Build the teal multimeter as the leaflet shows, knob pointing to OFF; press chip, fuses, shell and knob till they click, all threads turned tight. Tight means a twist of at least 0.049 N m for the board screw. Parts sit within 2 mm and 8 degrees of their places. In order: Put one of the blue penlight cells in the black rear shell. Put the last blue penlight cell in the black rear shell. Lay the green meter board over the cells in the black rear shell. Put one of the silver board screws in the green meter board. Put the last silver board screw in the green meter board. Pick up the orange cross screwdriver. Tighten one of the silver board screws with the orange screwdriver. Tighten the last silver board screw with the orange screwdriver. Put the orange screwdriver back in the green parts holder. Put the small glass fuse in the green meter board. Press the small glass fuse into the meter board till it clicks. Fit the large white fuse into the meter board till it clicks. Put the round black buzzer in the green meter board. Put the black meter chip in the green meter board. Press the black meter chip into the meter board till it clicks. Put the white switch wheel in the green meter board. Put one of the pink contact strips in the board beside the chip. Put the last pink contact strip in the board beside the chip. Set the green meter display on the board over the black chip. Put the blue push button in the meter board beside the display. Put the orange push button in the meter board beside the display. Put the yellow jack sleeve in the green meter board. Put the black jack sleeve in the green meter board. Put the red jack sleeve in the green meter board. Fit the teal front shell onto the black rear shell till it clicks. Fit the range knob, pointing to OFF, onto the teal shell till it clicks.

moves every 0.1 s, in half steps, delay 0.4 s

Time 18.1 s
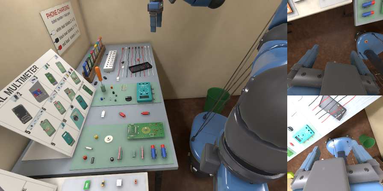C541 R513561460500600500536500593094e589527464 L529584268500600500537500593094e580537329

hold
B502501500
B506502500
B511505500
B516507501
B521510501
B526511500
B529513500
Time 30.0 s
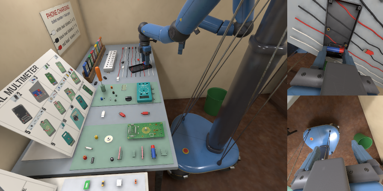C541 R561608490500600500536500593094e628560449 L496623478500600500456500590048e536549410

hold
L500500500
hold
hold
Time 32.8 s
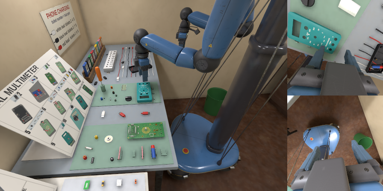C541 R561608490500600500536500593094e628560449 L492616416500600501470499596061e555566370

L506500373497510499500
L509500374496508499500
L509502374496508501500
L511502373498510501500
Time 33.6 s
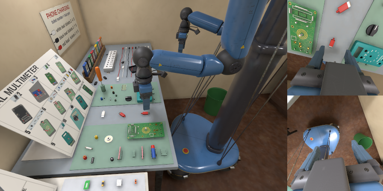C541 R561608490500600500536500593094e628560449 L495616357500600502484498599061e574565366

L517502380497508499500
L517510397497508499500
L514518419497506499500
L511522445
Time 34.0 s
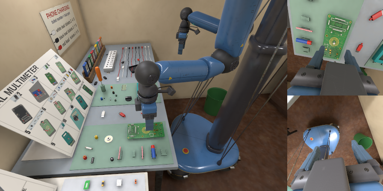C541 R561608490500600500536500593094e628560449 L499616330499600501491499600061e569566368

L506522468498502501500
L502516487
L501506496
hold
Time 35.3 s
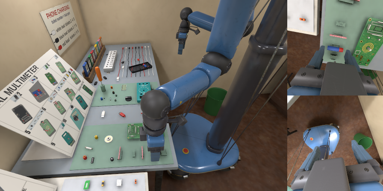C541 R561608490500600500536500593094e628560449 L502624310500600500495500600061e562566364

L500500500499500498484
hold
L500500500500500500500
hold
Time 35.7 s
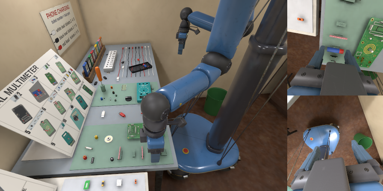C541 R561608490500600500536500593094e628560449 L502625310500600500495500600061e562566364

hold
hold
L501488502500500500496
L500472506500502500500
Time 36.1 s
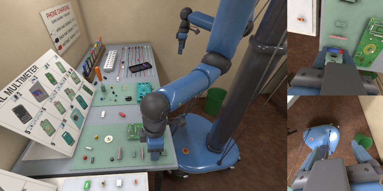C541 R561608490500600500536500593094e628560449 L502626310500600500495500600048e562566363

L496456520500510500500
L493448541500520500500
L488458570500532500500
L485476592502542499500
L486490611502552499500
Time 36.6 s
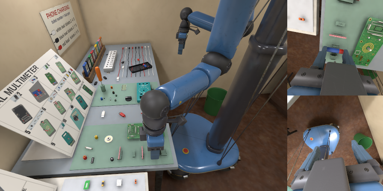C541 R561608490500600500536500593094e628560449 L502621311500600500497500600048e562566364

L484498624502558499500
L485502628503560501500
L485500628503560501500
L488500629502560499500
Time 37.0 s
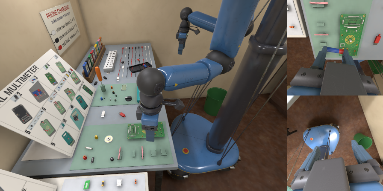C541 R561608490500600500536500593094e628560449 L499614328500600500524500597048e569566368

L488500629502560499500
L490502629503560501500
L492502630503560501500
L494500629502560499500
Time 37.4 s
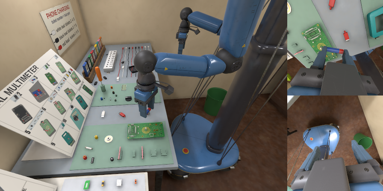C541 R561608490500600500536500593094e628560449 L496613356500600499564500577048e575565365

L494500629502560499500
L497500630504560499500
L499500632504560499500
L499500632502560499500
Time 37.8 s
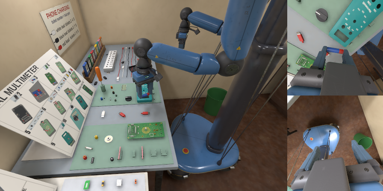C541 R561608490500600500536500593094e628560449 L495614384500600499592500540048e569566362

L501500631502560499500
L503500630502560499500
L505500630502560499500
L506498631502560499500
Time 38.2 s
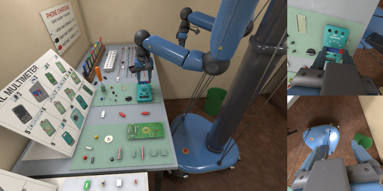C541 R561608490500600500536500593094e628560449 L494614409500600499600500501048e560566366

L508498631502560499500
L509500628503560501500
L512504625503558501500
L510516607502548499500
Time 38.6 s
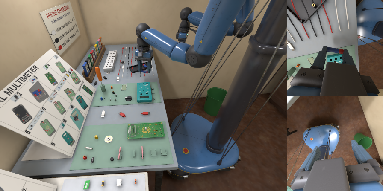C541 R561608490500600500536500593094e628560449 L495614437500600499590499457048e549564380

L509530586502538499500
L505534557502526499500
L503528533501516502500
L501516515503508501500
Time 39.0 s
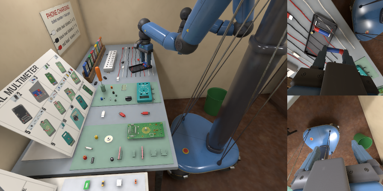C541 R561608490500600500536500593094e628560449 L497614465500600499563499422048e541557398

hold
L500498500500500500500
hold
L500500500
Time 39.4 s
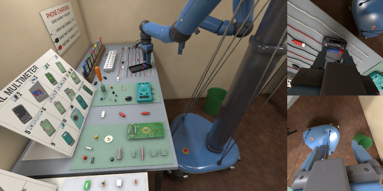C541 R561608490500600500536500593094e628560449 L499621479500600499545499410048e537550410

hold
L500502500
L500506500
L500510500
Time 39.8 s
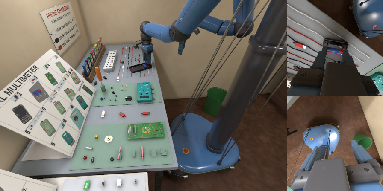C541 R561608490500600500536500593094e628560449 L499621479500600500544500410048e537549411

L498512501
L500514500
L499512498
L500508500
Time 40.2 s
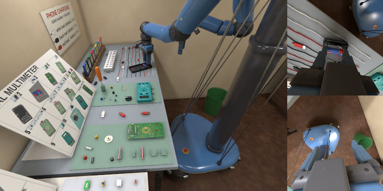C541 R561608490500600500536500593094e628560449 L499622479500600500544500410048e537549411

hold
hold
hold
L500500500500500500510
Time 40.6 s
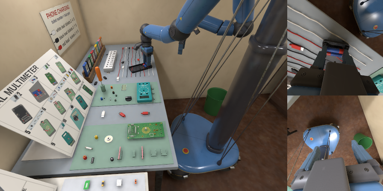C541 R561608490500600500536500593094e628560449 L498626479500600500544500410048e536549411

L500500500500500500504
hold
hold
hold
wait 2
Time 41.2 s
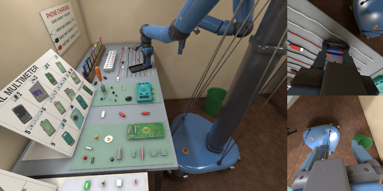C541 R561608490500600500536500593094e628560449 L498626479500600500544500410053e536548412

L500488494500498500500
L500474487500492500538
L500462468500482500500
L500456445500470500500
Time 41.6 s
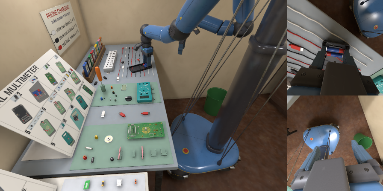C541 R561608490500600500536500593094e628560449 L498626479500600500544500410052e536548412

L498468416500456500500
L497486393500444500500
L496498381499434498500
L496500374499430498500
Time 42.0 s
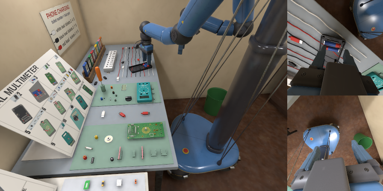C541 R561608490500600500536500593094e628560449 L498619474500600500552500415052e538552407

L497500370497430499500
L497502370497430499500
L498502372498430501500
L497502370498430501500
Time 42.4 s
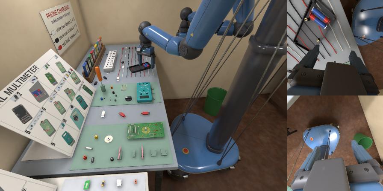C541 R561608490500600500536500593094e628560449 L497616451500600501584500446090e545561389

L497502370500430500500
L498502372500428500500
L496500372497428499500
L496500372497430499500
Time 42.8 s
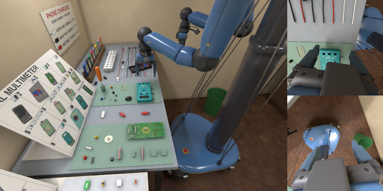C541 R561608490500600500536500593094e628560449 L497616423500600500600500495090e555566372

L495502370498430501500
L495502370498430501500
L497500370498430501500
L498500372496430499500
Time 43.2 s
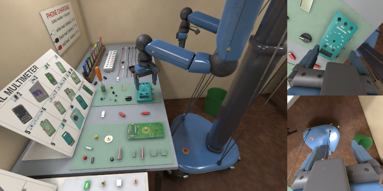C541 R561608490500600500536500593094e628560449 L496616394501600501588499548090e567566362

L496502372496430499500
L495502377498434501500
L497508393498442501500
L498514414497454499500
